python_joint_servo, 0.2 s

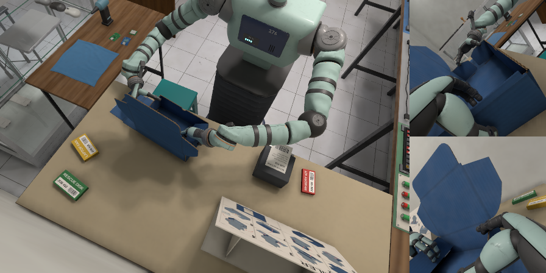R joints 11 45 -1 96 133 -49 18, 501 -259 74, 7 98 -19, 99 -6 8, 80, tips 16 -7 104, 18 84 106, 6 88 105. L joints 78 30 -66 74 119 -58 -25, 532 -56 47, -2 -16 -99, -7 99 -16, 45, tips 13 -10 104, 18 -68 105, 4 -68 105. Torso joints 230. Base. Camera 929 127 905, -45 -15 -88, -47 88 9
right.servo_j([0.188, 0.783, -0.020, 1.680, 2.314, -0.850, 0.308])
right.gripper.move(0.080)
right.move_thumb(0.016, -0.007, 0.104)
right.move_index(0.018, 0.084, 0.106)
right.move_middle(0.006, 0.088, 0.105)
left.servo_j([1.354, 0.529, -1.150, 1.284, 2.079, -1.013, -0.430])
left.gripper.move(0.045)
left.move_thumb(0.013, -0.010, 0.104)
left.move_index(0.018, -0.068, 0.105)
left.move_middle(0.004, -0.068, 0.105)
torso.move(0.230)
base.move(0.000, 0.000, 0.000)

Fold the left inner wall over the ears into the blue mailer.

right.servo_j([0.189, 0.782, -0.023, 1.675, 2.313, -0.853, 0.307])
right.move_thumb(0.013, -0.007, 0.104)
right.move_index(0.018, 0.086, 0.105)
right.move_middle(0.003, 0.086, 0.106)
left.servo_j([1.408, 0.506, -1.202, 1.261, 2.050, -1.052, -0.358])
left.gripper.move(0.044)
left.move_thumb(0.013, -0.011, 0.105)
left.move_middle(0.004, -0.067, 0.105)
